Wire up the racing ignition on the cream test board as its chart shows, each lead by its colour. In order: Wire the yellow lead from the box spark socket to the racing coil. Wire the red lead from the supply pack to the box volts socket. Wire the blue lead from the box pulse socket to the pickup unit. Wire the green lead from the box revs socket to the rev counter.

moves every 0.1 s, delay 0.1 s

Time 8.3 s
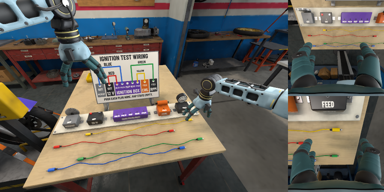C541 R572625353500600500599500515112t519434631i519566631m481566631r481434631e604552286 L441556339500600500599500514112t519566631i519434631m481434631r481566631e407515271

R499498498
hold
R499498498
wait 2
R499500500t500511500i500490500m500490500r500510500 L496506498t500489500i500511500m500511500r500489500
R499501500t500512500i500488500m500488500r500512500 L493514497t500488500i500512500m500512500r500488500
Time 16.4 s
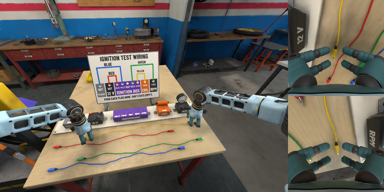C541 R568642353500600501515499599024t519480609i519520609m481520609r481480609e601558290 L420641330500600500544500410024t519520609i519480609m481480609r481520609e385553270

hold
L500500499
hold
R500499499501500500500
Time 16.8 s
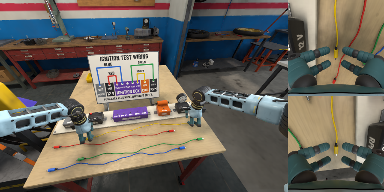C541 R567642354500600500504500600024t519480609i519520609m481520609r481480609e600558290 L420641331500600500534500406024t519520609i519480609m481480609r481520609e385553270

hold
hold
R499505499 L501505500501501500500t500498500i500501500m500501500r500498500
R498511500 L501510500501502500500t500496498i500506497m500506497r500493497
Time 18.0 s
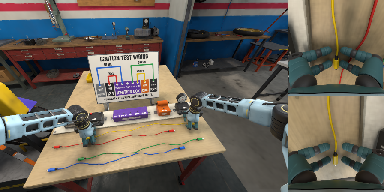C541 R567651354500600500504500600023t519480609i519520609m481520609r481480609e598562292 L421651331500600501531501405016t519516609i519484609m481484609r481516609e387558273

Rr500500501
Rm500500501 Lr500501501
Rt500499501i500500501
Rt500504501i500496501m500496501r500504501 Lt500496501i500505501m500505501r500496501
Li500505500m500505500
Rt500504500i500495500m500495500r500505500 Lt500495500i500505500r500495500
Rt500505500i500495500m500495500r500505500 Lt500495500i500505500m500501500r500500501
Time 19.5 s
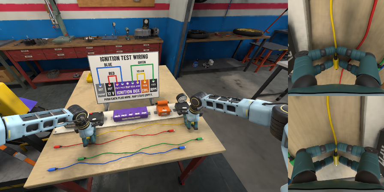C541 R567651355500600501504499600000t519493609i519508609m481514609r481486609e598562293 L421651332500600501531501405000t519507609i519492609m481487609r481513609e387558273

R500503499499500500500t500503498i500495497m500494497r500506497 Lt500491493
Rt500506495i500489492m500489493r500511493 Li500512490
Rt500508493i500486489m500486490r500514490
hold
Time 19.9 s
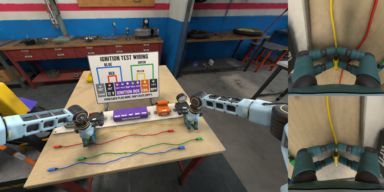C541 R567651355500600500504500600000t519494608i519508608m481512608r481488608e598562293 L421651331500600501531501405000t519506608i519494608m481489608r481512608e388558273

hold
Lt500492494
hold
Ri500489491
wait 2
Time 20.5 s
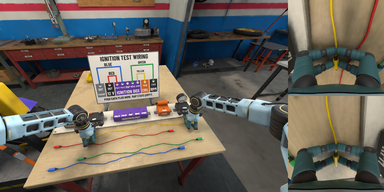C541 R567651355500600500504500600000t519495607i519506607m481511607r481489607e597562293 L421651331500600501531501405000t519506608i519494608m481489608r481512608e387558273

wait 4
R500495498 L500493499
R500489498e502493499 L500484499
R500479499501500501500e505489497 L501472500500500499500
R500474498 L502466499501500498500
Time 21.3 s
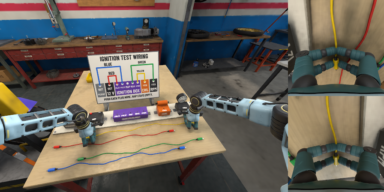C541 R567650354500600500504500600000t519495607i519506607m481511607r481489607e598561292 L421649331500600501531501405000t519506608i519494608m481489608r481512608e387557272

R499476498503502505500 L502468500503498494500
R500481499505503508500 L502475500506497489500
R500484500507505512500 L502480500508495485500e483496478
R499484499508505514500 L502479500510494483500
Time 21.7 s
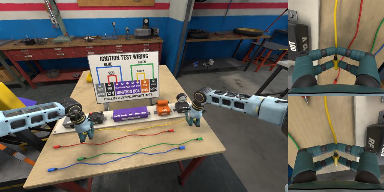C541 R566642354497600502505498600000t519495607i519506607m481511607r481489607e602558289 L421639331504600503532502405000t519506608i519494608m481489608r481512608e383553268

R499483498508506515500 L503478500511493482500
R499482499509506515500 L504477501512493482500
R499481499509507514500 L505476502512494482500
R499481500510507514500 L506476502513494482500
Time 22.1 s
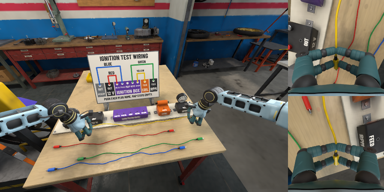C541 R566636354481597513513490599000t519495607i519506607m481511607r481489607e609557281 L423631332524596516540506408000t519506608i519494608m481489608r481512608e376552257

R498480500510507515500 L508475503513494483500
R498479500511507515500 L509474503514494483500
R498478500511508515500 L511473504514494483500
R497477500511508515500 L513473505514494483500
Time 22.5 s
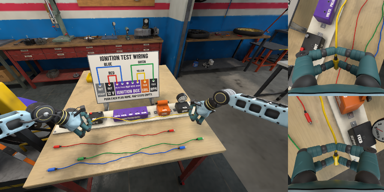C541 R565628355464589529525480595000t519495607i519506607m481511607r481489607e614557272 L426621334543583535549511414000t519505608i519494608m481489608r481512608e371554248

R495476501512509516500 L517473507514495483500
R494475501512509516500 L521474509514495483500
R492474502512509516500 L526476512514495483500
R489473504512508517500 L530478513513496483500
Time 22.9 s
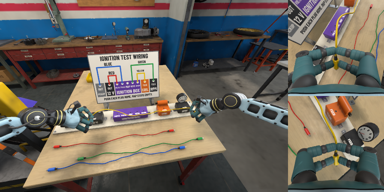C541 R564621356454578543538473589000t519495607i519506607m481511607r481489607e618557263 L431612337554568549557514419000t519505608i519494608m481489608r481512608e369556242

R485473505512508517500 L534481515513496483500
R482474507512508517500 L537484516512495483500
R479475508512509518500 L541486518511494482500
R476476509511508518500 L544488519510494481500
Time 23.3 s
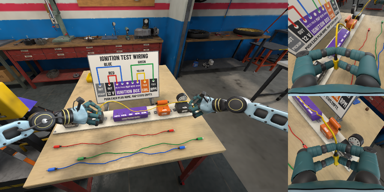C541 R558610359445558560554470578000t519495607i519506607m481511607r481489607e619557258 L444603343563545563565514425000t519505608i519494608m481489608r481512608e370558245

R472478511510508518500 L547490520510494481500e516513536
R469479512510508519500 L549490520510494482500e520515539
R465482513509508519500 L551490521510492485500e526513542
R463484514508508520500 L553490522510491487500e532511545
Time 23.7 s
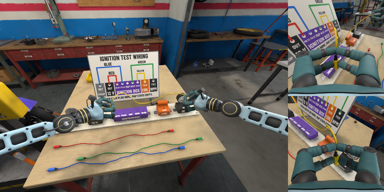C541 R549602364442537572568474568000t519495607i519506607m481511607r481489607e618558261 L460599351566522572572506431000t519505608i519494608m481489608r481512608e376562257

R462490516507508519500 L554490523510488489500e540506549
R461497517506508519500 L555491523509486491500e548508549
R463507517504509519500e477516540 L555497524506483495500
R468517516502510517500 L552505523504481499500
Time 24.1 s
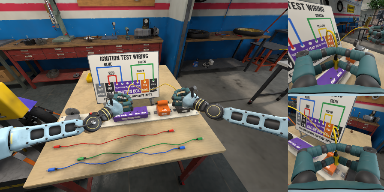C541 R536597370443516580579486559000t519495607i519506607m481511607r481489607e614559272 L479595360558504581581502442000t519505608i519494608m481489608r481512608e389565273

R477523512501509514500 L541514519501482501500
R485524508501508509500 L530521514500485502500
R491528506500505505500 L519530512499491502500
R494531505 L512538510
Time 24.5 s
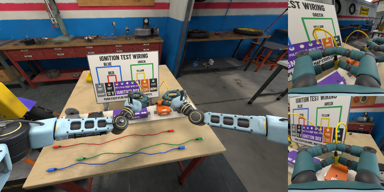C541 R527604375450505586587501550000t519495607i519506607m481511607r481489607e606565282 L493598368540501592592503460000t519505608i519494608m481489608r481512608e408570285

R496531505 L506540509
R497528504 L503538506
R499522502 L501531504
R499516501 L500523502
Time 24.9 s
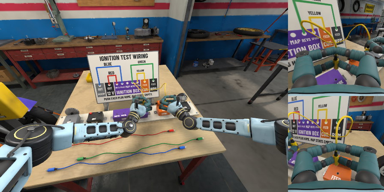C541 R526615378452504587588502548000t519495607i519506607m481511607r481489607e601571287 L497612372537502593593504463000t519505608i519494608m481489608r481512608e417578286

R499509500 L499514501
hold
R499501499 L499502499
hold
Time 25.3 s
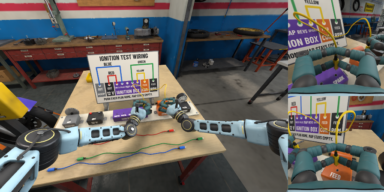C541 R526619378452504587588502548000t519495607i519506607m481511607r481489607e599573288 L497618373537502593593504463000t519505608i519494608m481489608r481512608e419581285

hold
hold
R500502499 L498503499
R501506499 L498507499
R501509500 L498510498
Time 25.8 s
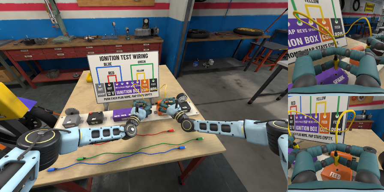C541 R526620378452504587588502548000t519495607i519506607m481511607r481489607e599574288 L496619373537502593593504463000t519505608i519494608m481489608r481512608e419581285

R501509500 L498510498
R500509499 L498510498
R499509499 L499510499
R499508499 L499509499
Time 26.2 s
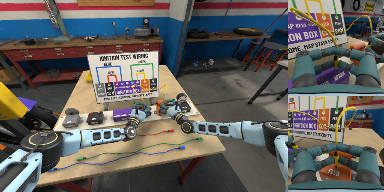C541 R527624379452504587588502548000t519495607i519506607m481511607r481489607e598575288 L496623373537502593593504463000t519505608i519494608m481489608r481512608e420583285

R499508499 L499508499
R499509499 L499509498
R499510499 L499510499
R499512499 L499511500
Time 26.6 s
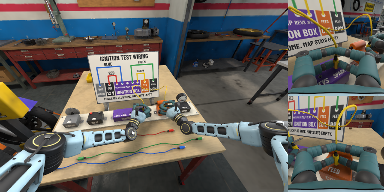C541 R527626380452503588588502548000t519495607i519506607m481511607r481489607e597577290 L496626374537501593593504463000t519505607i519494608m481489608r481512608e422585285

R500513500 L499512500
hold
R499507500
R499504500 L499504500
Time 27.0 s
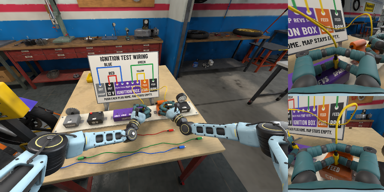C540 R527627380452504588588502548000t519495607i519506607m481511607r481489607e596578291 L496627374537501593593504463000t519505607i519494608m481489608r481511608e423586286

R499500500 L499500500m500513490
R499498500 L499499500
R499497500 L499498499
hold
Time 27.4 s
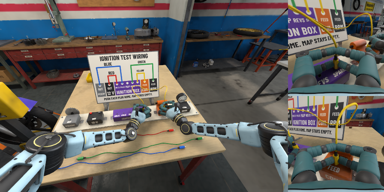C541 R527627379452505587588502548000t519495607i519506607m481511607r481489607e596577289 L496626374537502593593504463000t519505607i519494608m481489608r481511608e422585285

L499498498
hold
hold
hold
R499498499t500507495i500489492m500488492
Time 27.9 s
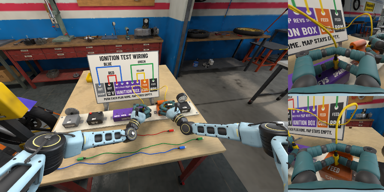C541 R527626379452504588588502548000t519495607i519506607m481511607r481489607e597577288 L496626373537502593593504463000t519505607i519494608m481489608r481511608e422585284

R499499499t500502497i500495495m500493495r500507495 L499499499t500498497i500506494m500508494r500492494
Rt500493500i500506500m500501499r500498499 Lt500507500i500495499m500499498r500501498
Rt500487502i500513502m500508502r500492502 Lt500513501i500487501m500492501r500508501
R500499498t500486502i500515503m500509502r500491502 L499499497t500514502i500485501m500491501r500509501
R501499496i500514502m500509502r500492502 L498499495t500511502m500491502r500508502
R502499494t500496500i500506501m500504501r500496501 L496498489t500504501i500495501m500496501r500504501
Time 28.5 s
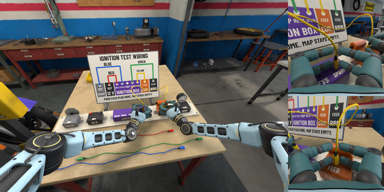C541 R527626379452504587588502548015t519484609i519515608m481517608r481483608e597577288 L496626373537502593593504463015t519516608i519485608m481483608r481517608e422585284

R503498492i500501500m500501500r500499500 L493495484m500499500r500501500
R504496490 L493490476
R505495487 L493484471501502500500e477489497
R504495487 L496481471501507501500
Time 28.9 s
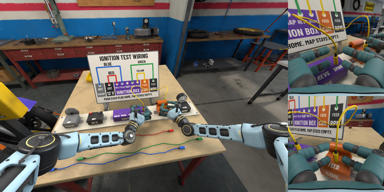C541 R528626377452504587588502548025t519480609i519521609m481521609r481479609e599577287 L495625369537502593593504463025t519520609i519480609m481479609r481521609e417584283

R504495488 L496480475501513503500
R504494488 L490481477501518506500
R504492487 L480482476500520508500
R504490487498498498500 L471486477499518510500
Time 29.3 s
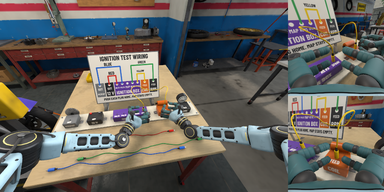C541 R530625372452504588588502548025t519480609i519520609m481521609r481480609e602575284 L493619359548503588587508452024t519520609i519480609m481480609r481520609e407578282

R504488487496496495500 L465491479499516512500
R503486487495493491500 L459496481498514514500
R503485486493490488500 L453500481496513517500
R502485484493488487500 L449502482495512519500
